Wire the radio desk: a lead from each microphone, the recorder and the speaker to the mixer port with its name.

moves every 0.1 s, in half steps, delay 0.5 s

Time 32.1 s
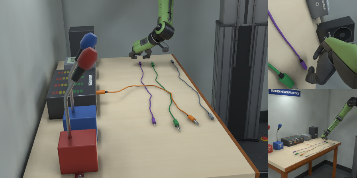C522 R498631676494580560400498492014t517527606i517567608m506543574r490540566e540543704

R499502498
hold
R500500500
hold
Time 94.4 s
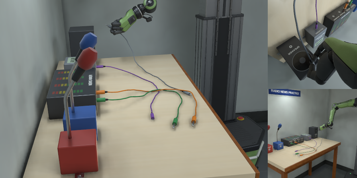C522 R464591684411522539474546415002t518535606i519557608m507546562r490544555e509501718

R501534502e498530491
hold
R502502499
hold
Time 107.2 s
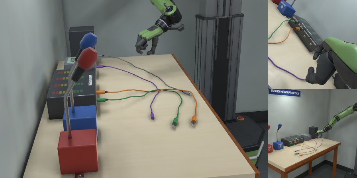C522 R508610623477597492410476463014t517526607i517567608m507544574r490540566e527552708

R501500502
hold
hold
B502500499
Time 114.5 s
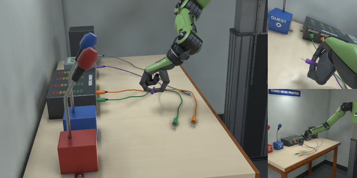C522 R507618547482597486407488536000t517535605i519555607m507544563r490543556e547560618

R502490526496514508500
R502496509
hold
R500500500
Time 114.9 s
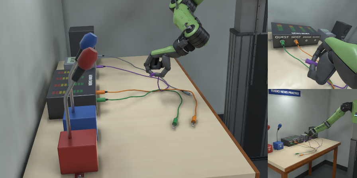C522 R509610565462591486428480566000t517535605i519555607m507544563r490543556e544557626

B501500499
B505500493
B513500480
R500500500 B522499465
B531499452
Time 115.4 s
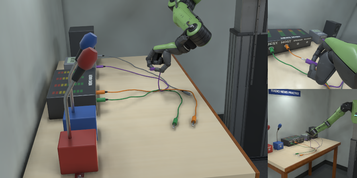C522 R509608568458590487433478571000t517535605i519555607m507544563r490543556e543556628

R499502498500502500500 B539498442
B545497433
B548497427
R498500501 B550497426
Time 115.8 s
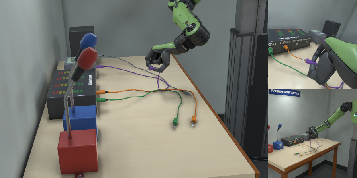C522 R507608570457590489435478573000t517535605i519555607m507544563r490543556e542556628

B550497426
Rt503517491m500501500r500501500 B548497427
B543497434
B537498443
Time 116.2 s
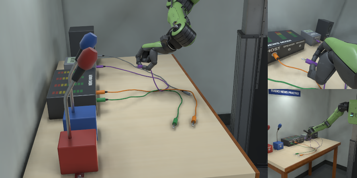C522 R495608580456590497450478584000t517535605i519555607m507544563r490543556e541556630

R501498502500500500500 B530498455
B522499468
B512499482
R502498499
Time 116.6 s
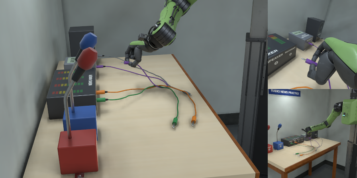C522 R483609593456590507470478593000t517535605i519555607m507545563r490543556e539556633

hold
hold
hold
hold
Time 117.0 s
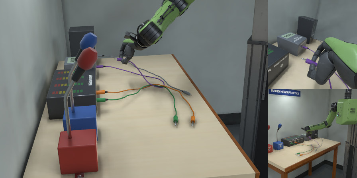C522 R478609602457590512481478596000t517535606i519555608m507545563r490543556e538556634

R493514498501504494500 B500500500
R486528498500510490500
R478540497500516487500
R474544495499520483500
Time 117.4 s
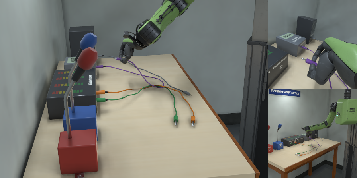C522 R478608602457590512481478596000t517535606i519555608m507545563r490543556e538556634

R475546494500518480500
R478544494500516480500
R479542496498512484500
R482534496496508488500
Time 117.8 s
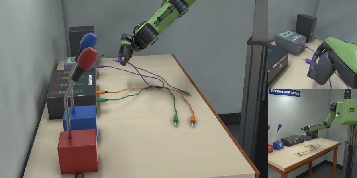C522 R476612602462591514485479597000t517535606i519555608m507545563r490543556e538560628

R489524499497504492500
R493514498498502494500
hold
R500502500
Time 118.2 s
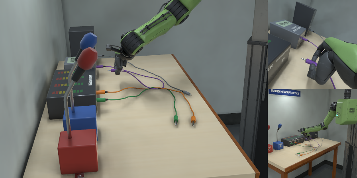C522 R471622601478596518495480598000t517535606i519555608m507545563r490543556e536562614

hold
hold
R489502499498500501500
R476506498496498501500
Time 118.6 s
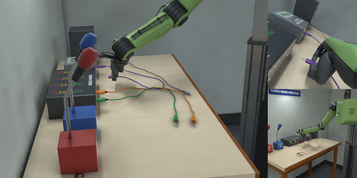C522 R469627601484597517497482598000t517535606i519555608m507545563r490543556e534562609

R468504497494498502500
R468502497493498501500
R473500498
R480500498496500501500t504517491i503483489
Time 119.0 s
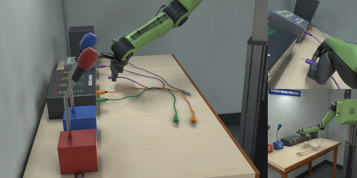C522 R469628601484597516497483599000t517535606i519555608m507545563r490543556e534562609

R486500498
R486498498497500500500
R489498499
R492500499497500500500
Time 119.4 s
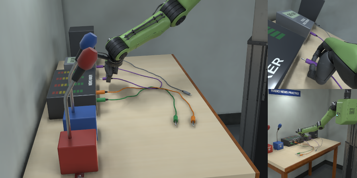C522 R462628600483598512496487599000t517535606i519555608m507545563r490543556e531560605

R494500499
hold
R497498500
hold
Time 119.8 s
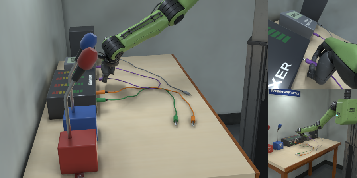C522 R459628600484598510496489599000t518535606i519555608m507545563r490543556e530558602

Rt504520488i504481485
Rt504525484i505477481
Rt505525483i506477480
Rt505526482i506475479
R497500500
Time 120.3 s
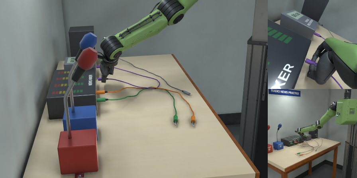C522 R459628600483598509496490599000t518535606i519555608m507545563r490543556e529558602

R493500501498502501500
R489498499496506501500
R486498498496508501500
R483498498496506501500
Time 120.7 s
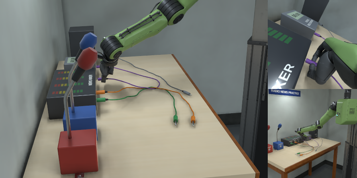C522 R459628599483598509496490599000t518536606i519555608m507545563r490543556e529558602

R480496498496504501500
R479496499494502499500
R479498496494500499500
R476496496t505526482i506475480
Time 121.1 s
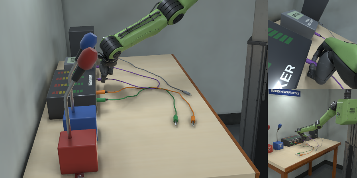C522 R458628599484598508499492600000t517536605i519555608m507545563r490543556e528556599

hold
hold
R483498498498500501500
R485498497
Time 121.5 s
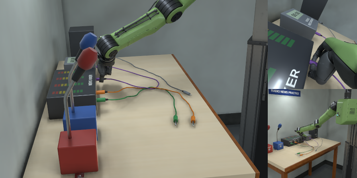C522 R456629599484599506501494600000t516537605i519556608m507545563r490543556e526554596

hold
R494498499503492500500
R503498500507488499500
R503498500504490499500
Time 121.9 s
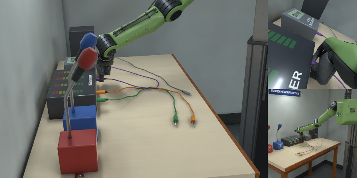C522 R455628599484599505501495600000t512537605i519556608m507545563r490543556e526554596

R502500499
hold
hold
Rt504514492i503485491
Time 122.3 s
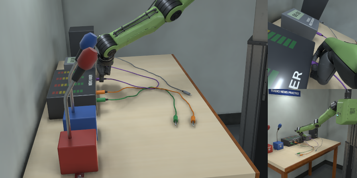C522 R455628599483598506499494600000t513537605i519556608m507545563r490543556e527556599

Rt499500500i500499500
Rt500499500i500501500
R499500498t500498500i500502500
Rt501496499i500502499
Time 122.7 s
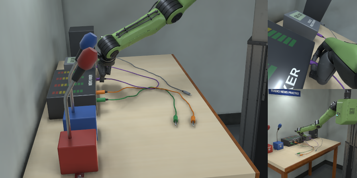C522 R456628599483598507496492600000t514537605i519556608m507545563r490543556e528556600

R500498500t501492501i499508499m500499503r500499502
R503490500502500499500t502492501i499510499m500499506r500499505
R507480499504500499500t502496501i499507499m500500506r500499505
R512458499508502501500t502499500i499502500m499500506r500499505
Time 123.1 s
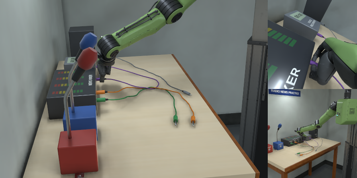C522 R456628599483598507496493600002t513535606i518558609m507545563r490543556e528556599

R519442498512500503500t502500500i500499500m499500505r500499505
R539440492516488501500i500499500r500498504
R563450487516474498500m500500502
R570468486512454499500
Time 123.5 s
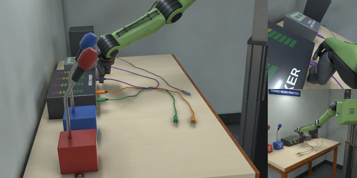C522 R456625599484598509496490599014t516527606i517568608m507544569r490542561e528556600

R566486487505436504500r500500501
R563496487500426503500m500500501
R562498485497422500500
R561498481498420497500
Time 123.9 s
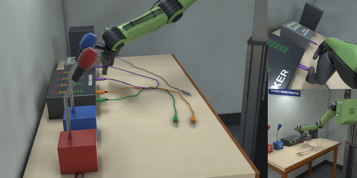C522 R466614597481597517484480597014t517526606i517567608m506544573r490540565e531558612

R561498478499420493500
R555496480503420490500
R549498482506422488500
R549500482510424487500
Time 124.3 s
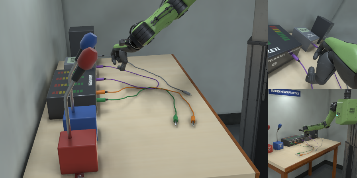C522 R477612595474596507442479579014t517526606i517567608m506543574r490540566e538556635

R549500482513428485500
R548498483519434485500
R545500486520440487500
R541500488523444487500
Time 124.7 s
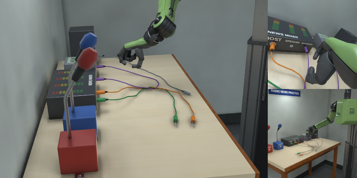C522 R489611591479598495407482533014t517526606i517567608m506543574r490540566e535538651

R541502488522448486500
R548506483512460483500
R551512478500472480500
R535516480491482479500
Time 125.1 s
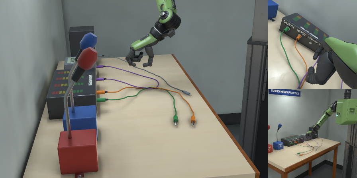C522 R500611587492600501403493478014t517526606i517567608m506543574r490540566e524518649

R516520485488486479500
R505520486487488480500
R502518486488488481500
R501514489488490481500
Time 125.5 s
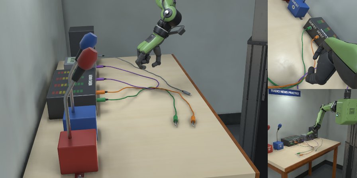C522 R510612583503600507412506452014t517526606i517567608m506543574r490540566e516507639

R504512492487490480500
R505510494487488480500
R505506494488488481500
R504502495488488481500
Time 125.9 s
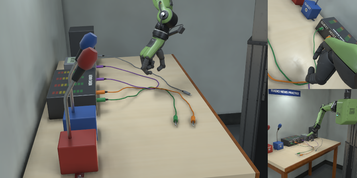C522 R512616580516599500418513445014t517526606i517567608m506543574r490540566e516508640

R505500496487490480500
R507498499487490480500
R507494502488488481500
R505492504488488481500
